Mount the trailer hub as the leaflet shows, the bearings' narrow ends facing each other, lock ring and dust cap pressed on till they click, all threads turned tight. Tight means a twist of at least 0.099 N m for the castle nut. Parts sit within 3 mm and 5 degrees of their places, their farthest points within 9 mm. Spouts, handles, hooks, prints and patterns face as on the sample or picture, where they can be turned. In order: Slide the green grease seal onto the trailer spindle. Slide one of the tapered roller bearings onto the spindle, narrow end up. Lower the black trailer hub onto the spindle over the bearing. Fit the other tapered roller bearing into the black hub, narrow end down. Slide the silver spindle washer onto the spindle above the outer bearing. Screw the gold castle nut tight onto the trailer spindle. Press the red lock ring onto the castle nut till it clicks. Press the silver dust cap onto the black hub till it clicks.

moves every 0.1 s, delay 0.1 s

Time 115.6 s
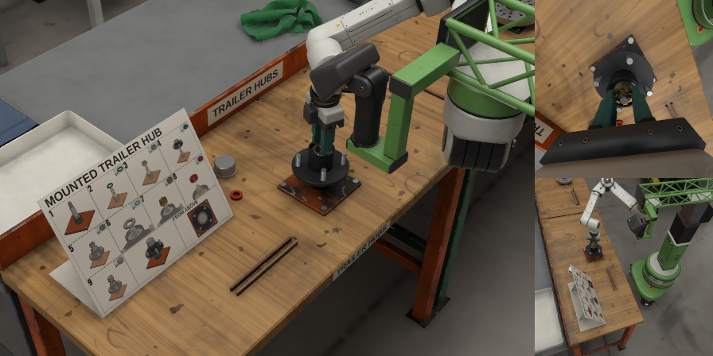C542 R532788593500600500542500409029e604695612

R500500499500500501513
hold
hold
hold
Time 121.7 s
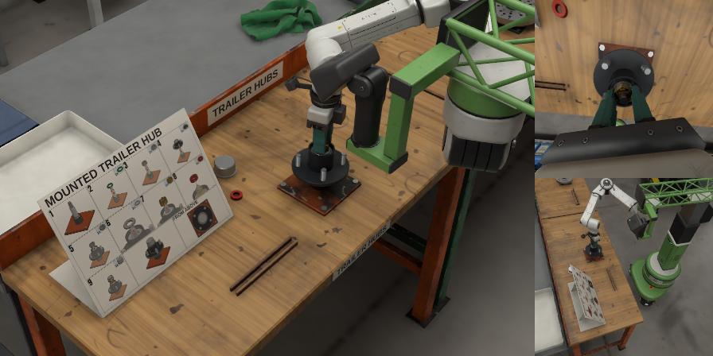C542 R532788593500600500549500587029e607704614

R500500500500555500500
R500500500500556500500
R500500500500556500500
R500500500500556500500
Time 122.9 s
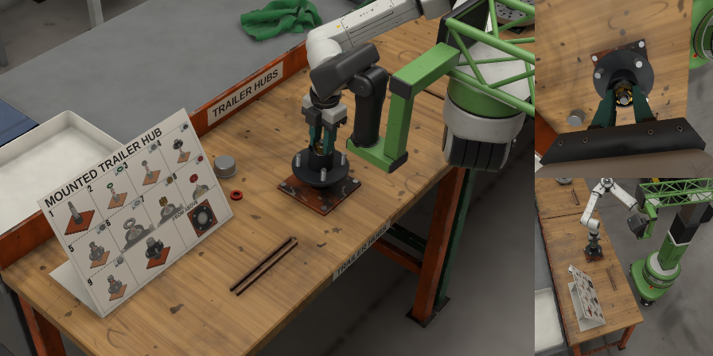C542 R532789593500600500570500429030e605697613

hold
R500499500500501500516
hold
hold
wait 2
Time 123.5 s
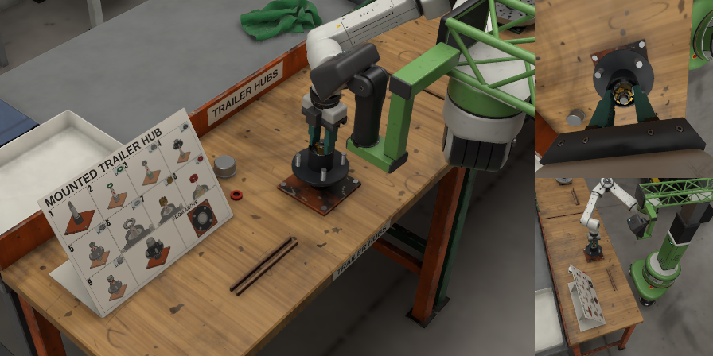C542 R532788593500600500570500429039e605697613

hold
hold
R500494500
R499483499
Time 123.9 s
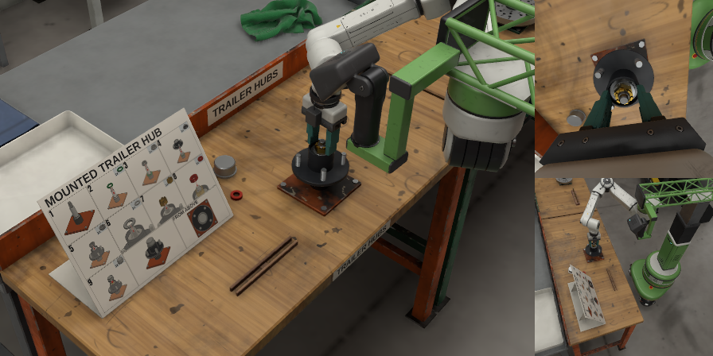C542 R532788593500600500570500428046e605697613

R492479498499500501500
R482483497498500502500
R469495495498500502500
R456509492497500503500
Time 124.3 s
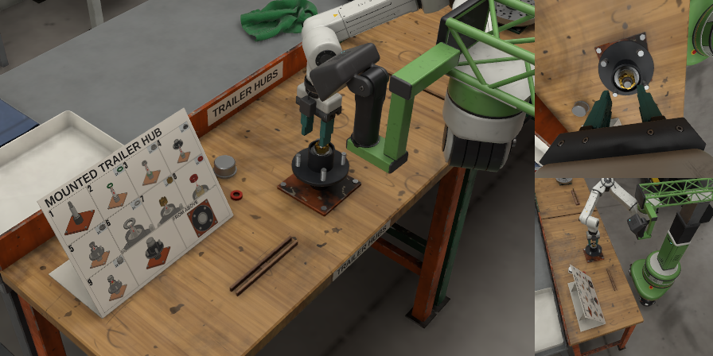C542 R526781592498600498570500428046e604694612

R448522491497500504500
R447529491497500504500
R448534491497500504500
R449537492497500504500
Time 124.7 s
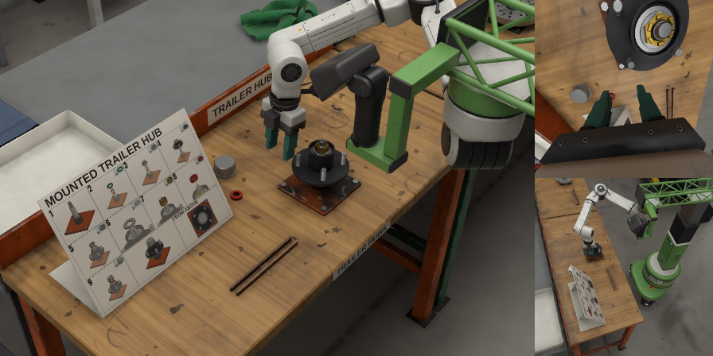C542 R504791588493600493570500428046e586704614

R454538493497500504500
R459536493497500504500
R469530495498500503500
R480522497
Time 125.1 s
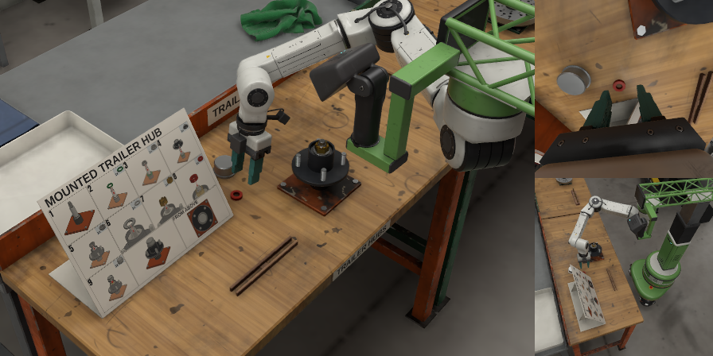C542 R485807584489599488570499428046e568719613

R490513499
R496507500
R498503500
hold
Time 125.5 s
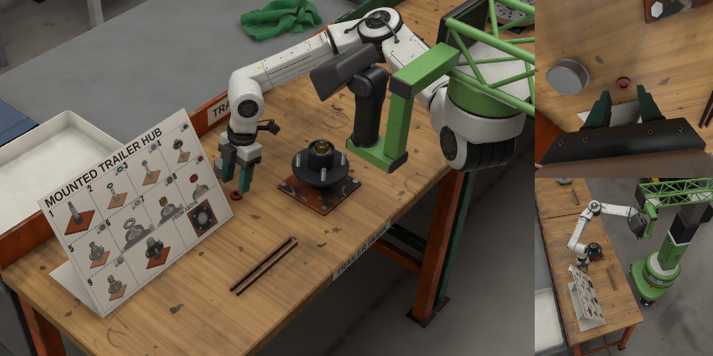C542 R481812584488599488570500428046e563725611

R500500500
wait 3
R501508500
R501515500
R500516499
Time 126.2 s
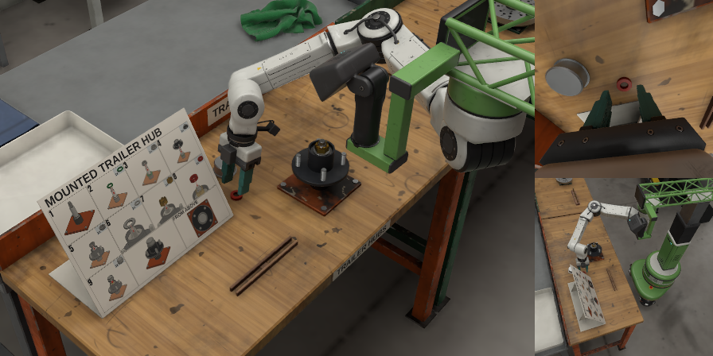C542 R481813584488599488570500428046e563726611

R500512500
R501508500
R501505500
hold
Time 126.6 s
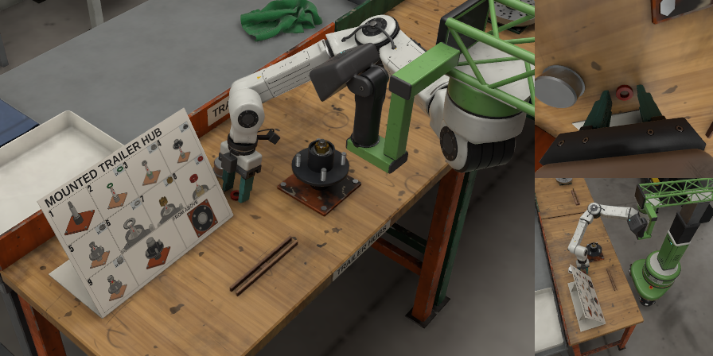C542 R481819584488599488570500428046e562729611

hold
hold
R500499500500500500473
hold
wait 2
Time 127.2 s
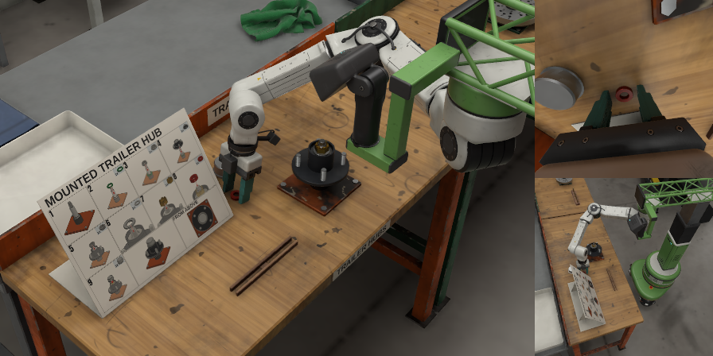C542 R481820584488599488570500428044e562729611

hold
hold
hold
hold
R500495499
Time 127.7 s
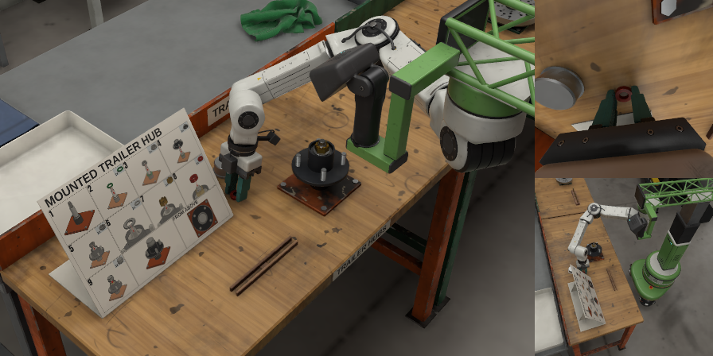C542 R481820584488599488570500428028e562729611

R501485500
R509474501500498500500
R520465503500496500500
R531460505500495500500
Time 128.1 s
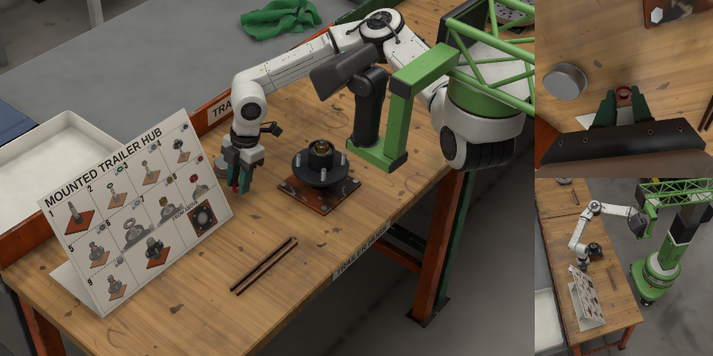C542 R484812584488599488571500430028e564725612

R539459506499495500500
R544461506499494500500
R547463507500494500500e550477504
R548465507500494499500
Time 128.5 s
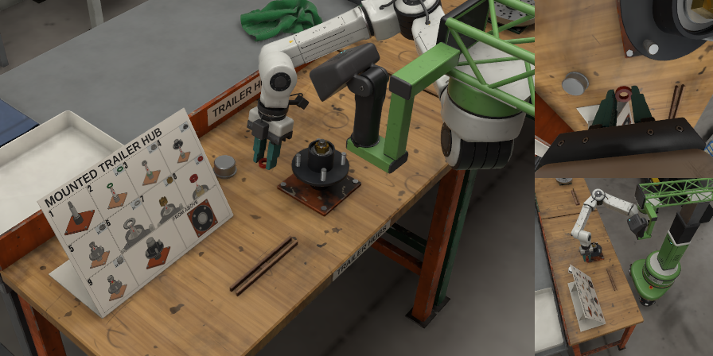C542 R501794587488598487577501436028e581713615

R550467508499494499500
R549471507499494500500
R546478507500495500500
R537488505500496499500
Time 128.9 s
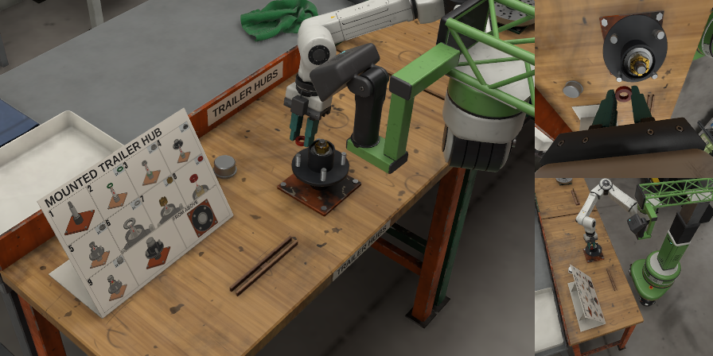C542 R522781590489598486582501443028e604704615

R525497504
R513503502
R506505501
R502504500
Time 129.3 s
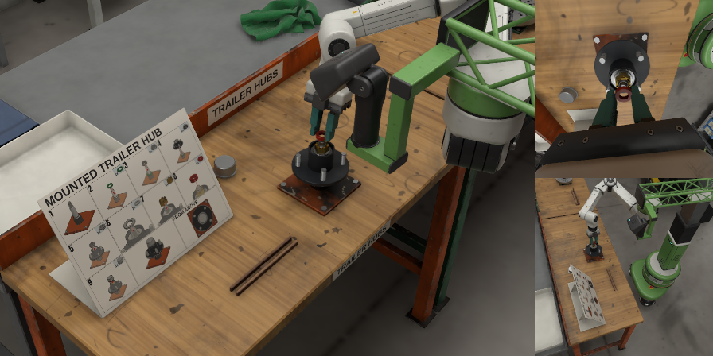C542 R531780592490598486583500445028e616702612

hold
hold
hold
R500504500
R499508501
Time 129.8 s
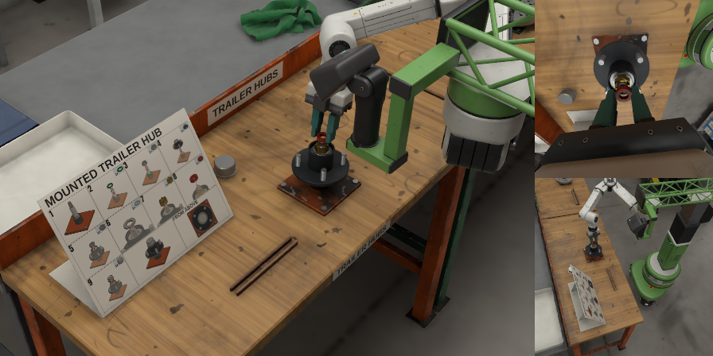C542 R532781592491598485583500445028e617702612

R499510501
R500510500
R500510499
R500510499
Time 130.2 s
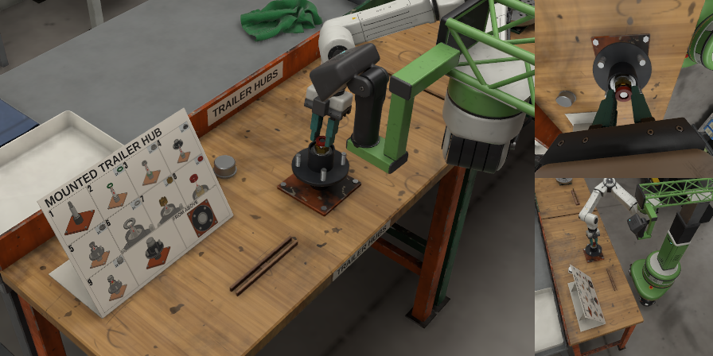C542 R532785592491599486583500445028e616704613

R500513499
R500516499
R500515499
hold
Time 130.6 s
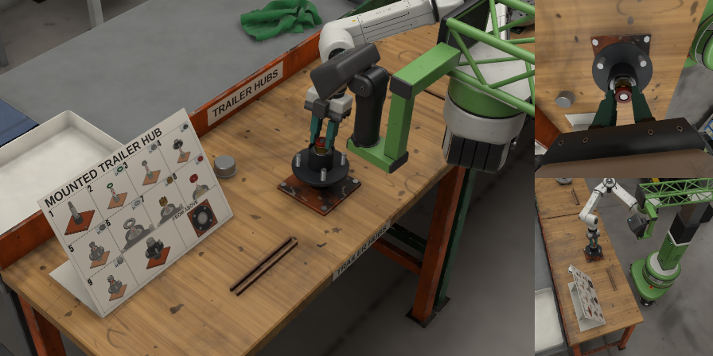C542 R531786592490598485583500445029e616705613

hold
R500512499
R500507500
R500503500
R500500500
R500499500
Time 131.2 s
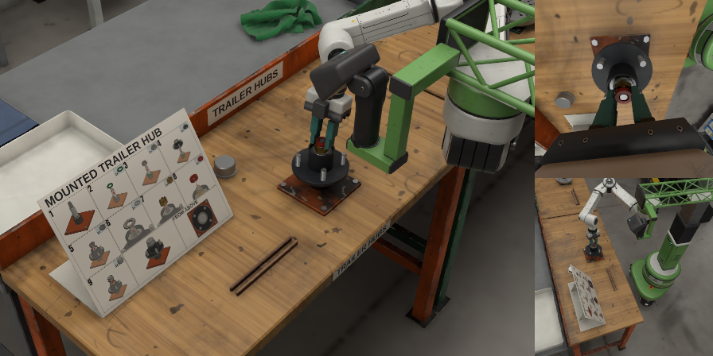C542 R532786592491598485583500445028e615705613

hold
R500499500
hold
hold
R500499500500500500510
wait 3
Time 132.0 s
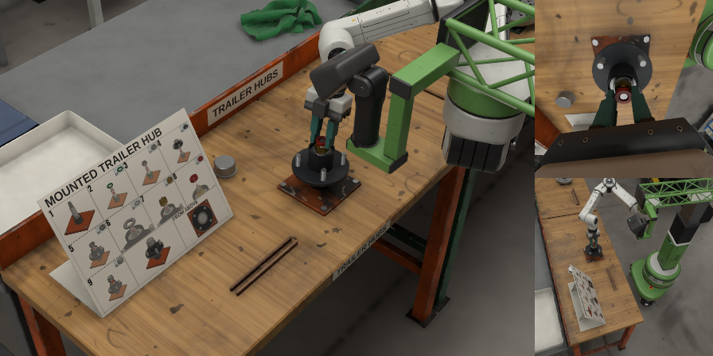C542 R532785592491598486583500445029e616705613

hold
hold
R500499500502500499500
R501497500504500498500
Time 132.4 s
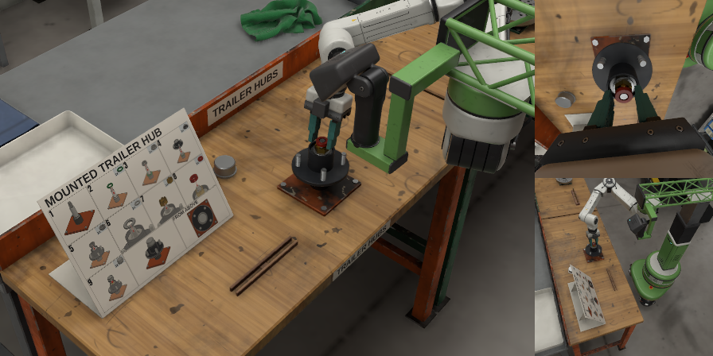C542 R532785592491599486583500445038e616705613

R501494500506500497500
R500491500507500495500
R500490500507500494500e484485499
R501492501506500495500e489493500
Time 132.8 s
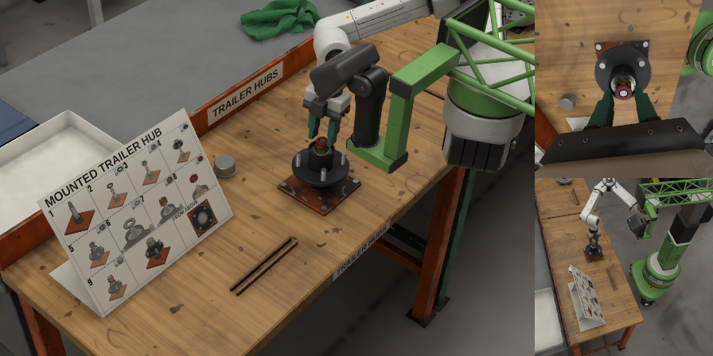C542 R532783592496600495583500445038e611699612

R501495501504500497500e494497500
R500498500502500499500e497500500
hold
hold
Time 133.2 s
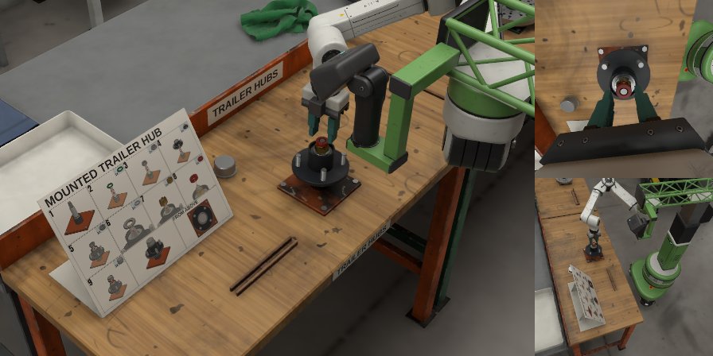C542 R532781593500600500583500445038e608697612

R500500500500500500480
hold
hold
hold
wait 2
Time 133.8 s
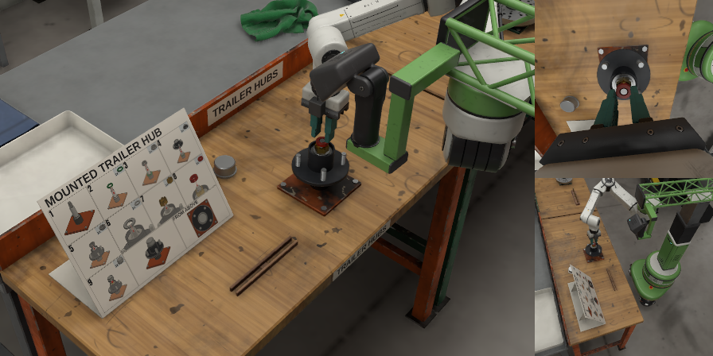C542 R532781593500600500583500445020e608697612

R500500499
R500504499
R500508500
R500509500
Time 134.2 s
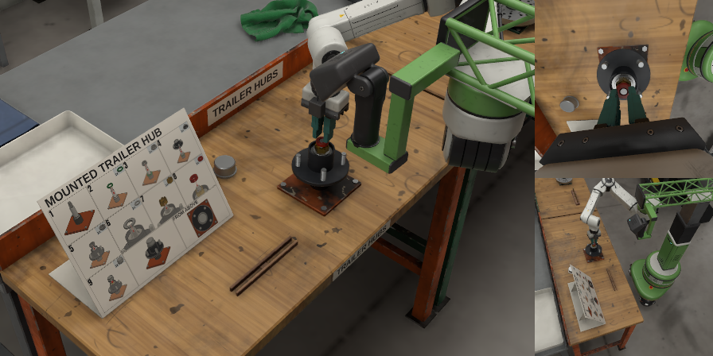C542 R532782592500600500583500445018e608697612

R500509500
R500510500
R501514500
R501517500
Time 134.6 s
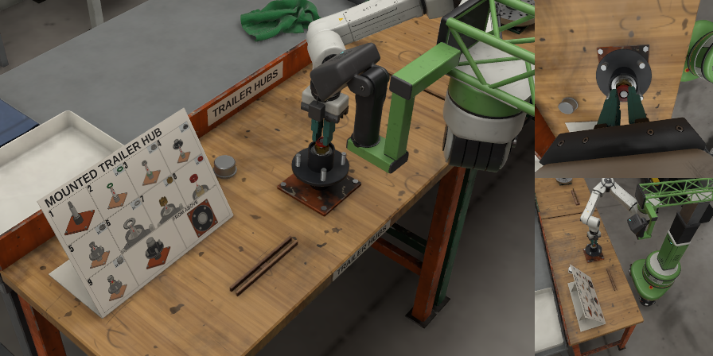C542 R532783593500600500583500445018e607698613

R501519500
hold
R500519500
hold
R500518500
R500512500
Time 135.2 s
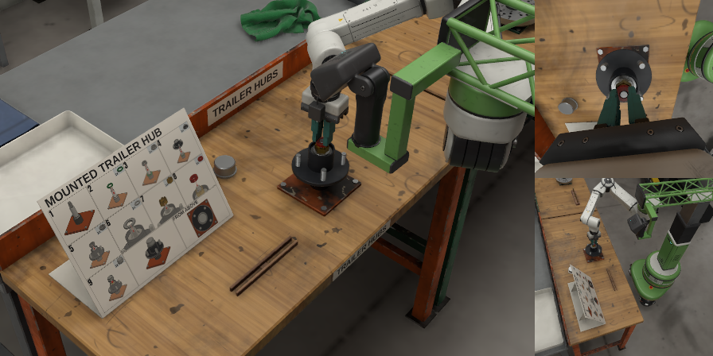C542 R532784593500600500583500445018e607698613

R500505500
R500501500
R500499499
R500498499
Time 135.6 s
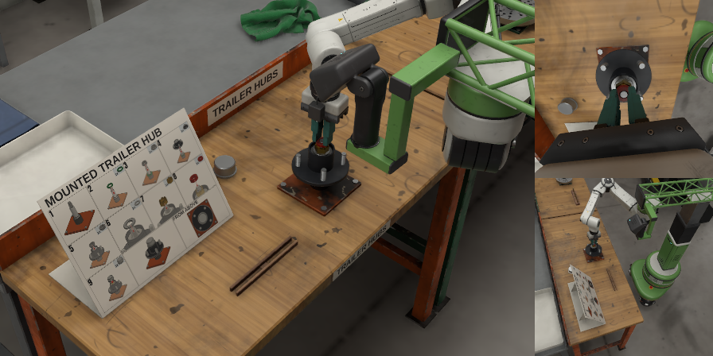C542 R532784593500600500583500445018e607698613

hold
hold
hold
R494494502500500500540
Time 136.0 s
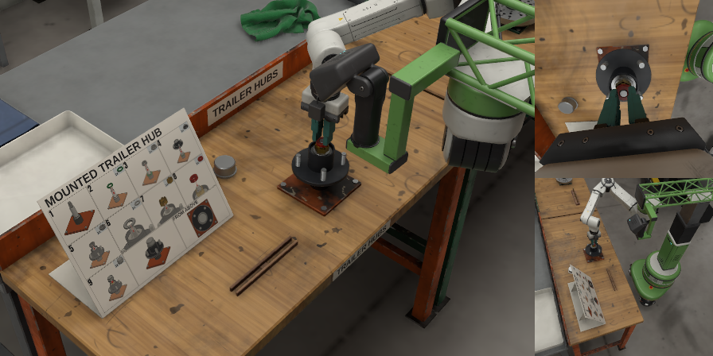C542 R532783592500600500583500445018e607698613

R485488504500500500540
R470491507500500500540
R456498510500500500540
R447506513500500500540
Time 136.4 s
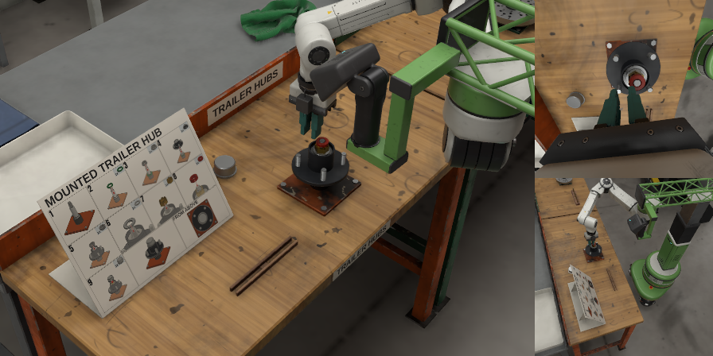C542 R522780595500600500583500445020e602697613

R444512514500500500540
R443517513500500500539
R445521513
R447526513501500501500
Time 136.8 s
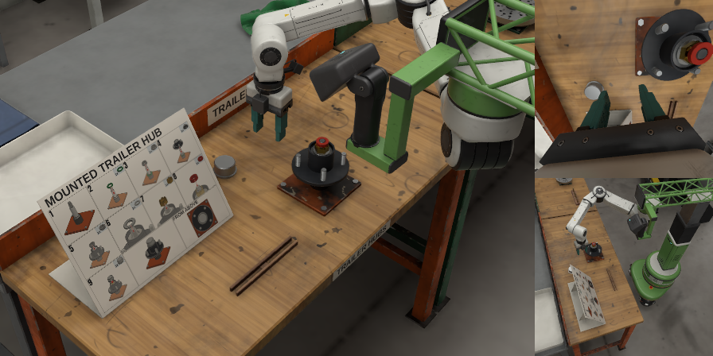C542 R498786600501600499583499445056e580705614

R450531512
R457534510
R467535509
R479529506
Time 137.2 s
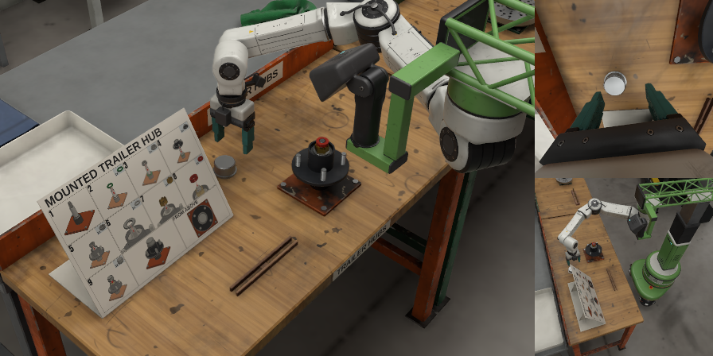C542 R478799605501600499583499445073e559717609

R490521503
R497513502
R499508501
hold
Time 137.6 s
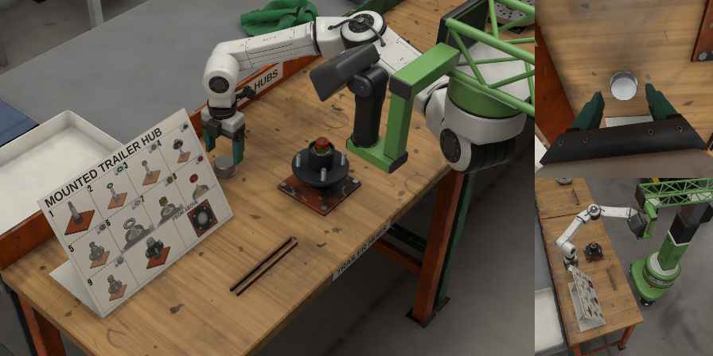C542 R474807606500600500583500445073e553724607

hold
hold
R500510500
R500520500
R500523499
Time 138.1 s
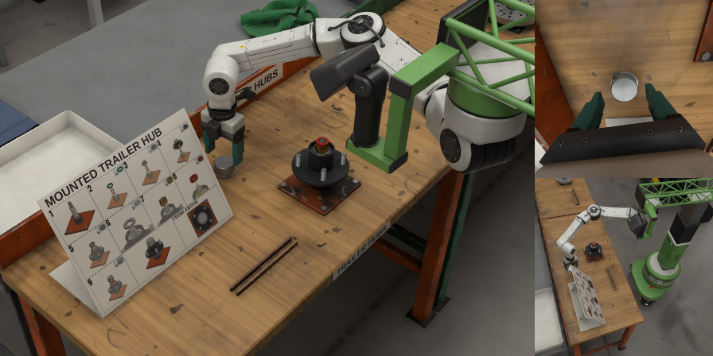C542 R474809606500600500583500445073e553725607

R500518500
R500512500
R500506500
R500502500
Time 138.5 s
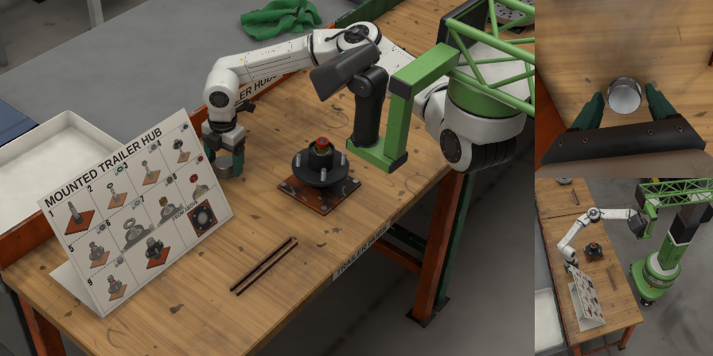C542 R474817606500600500583500445073e551730606

hold
hold
hold
R501499500500500500469
hold
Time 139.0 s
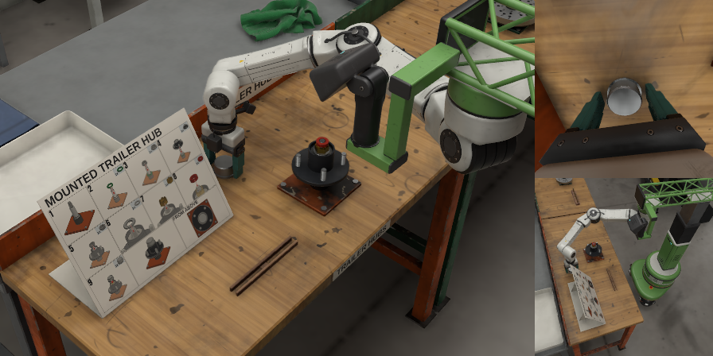C542 R474818606500600500583500445073e551731606

hold
hold
hold
hold
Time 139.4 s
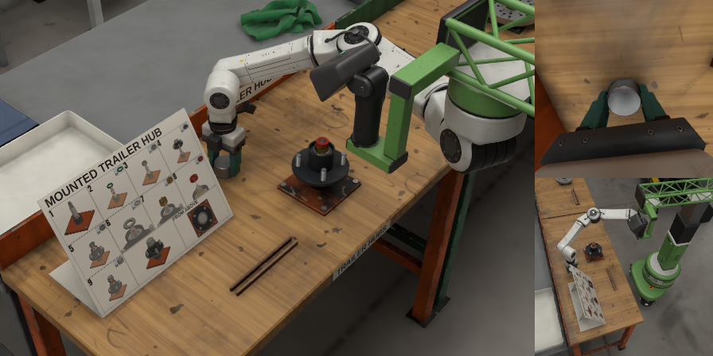C542 R474818606500600500583500445052e552731606

hold
hold
R501494499
R504483499
R512470497
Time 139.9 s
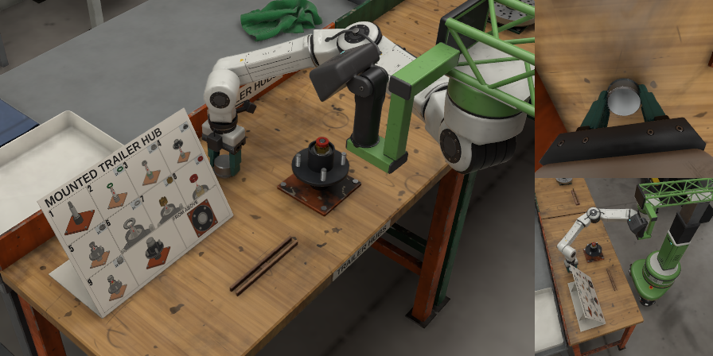C542 R474816606500600500583500445051e552730606

R524460494
R535455491
R544456489
R549460488
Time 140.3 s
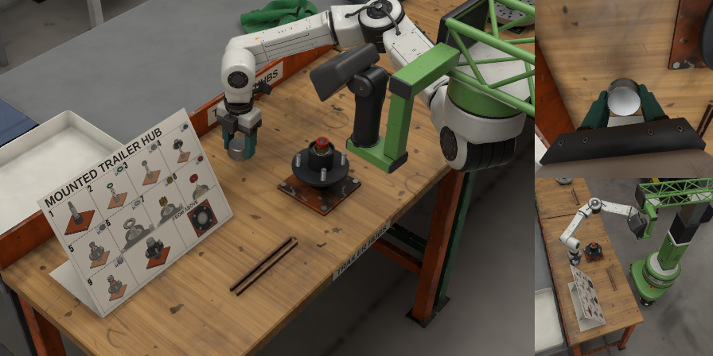C542 R486799603499600501583501445051e562718611

R552463488
R553466487499499499500e551473504
R555470486
R555475486
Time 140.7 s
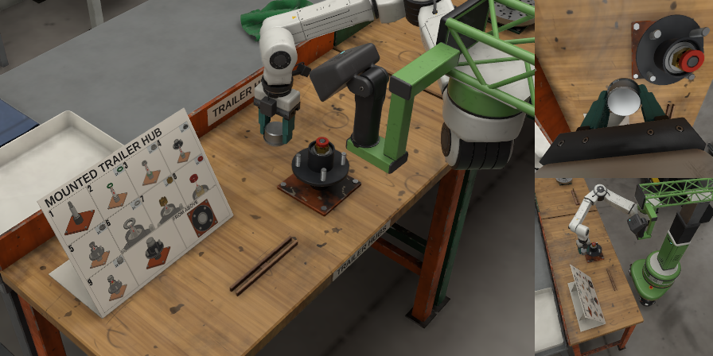C542 R508784598499600500584501445051e583704614

R553480486
R544489489
R531498492
R518504495
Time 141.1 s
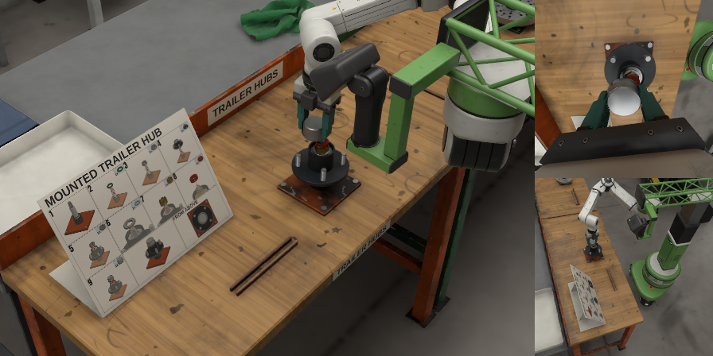C542 R529777593500600500584500445051e604695612

R508505498
R502504500
hold
hold
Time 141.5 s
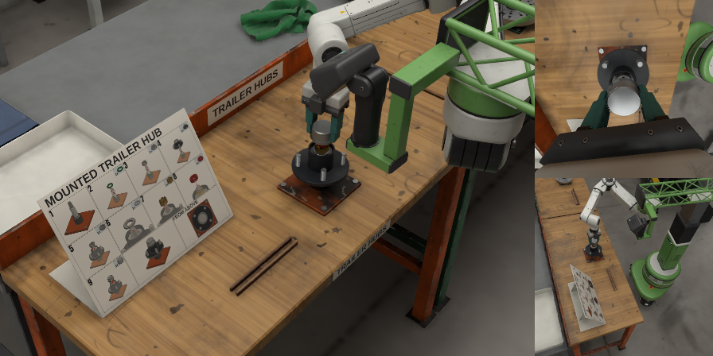C542 R532779593500600500584500445051e608695612

hold
R500508500
R500516500
R500516500
R500512500
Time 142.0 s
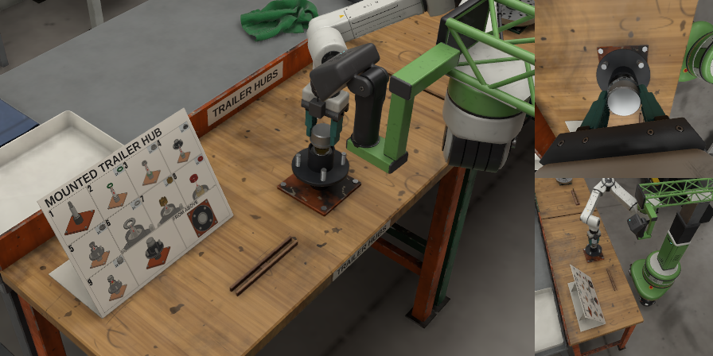C542 R532783593500600500584500445051e607697613

R500511500
R500511500
R500510500
R500509499
